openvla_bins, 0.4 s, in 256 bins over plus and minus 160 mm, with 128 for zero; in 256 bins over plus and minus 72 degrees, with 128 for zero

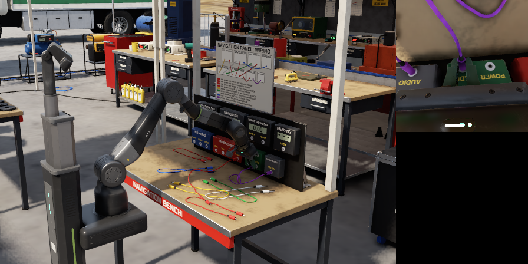R 265 163 2356, 38 76 52, -60 -22 77, 12. Base. Camera 878, 0 -96 -28

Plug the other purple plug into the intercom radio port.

131 127 130 128 128 128 0 128 128 128
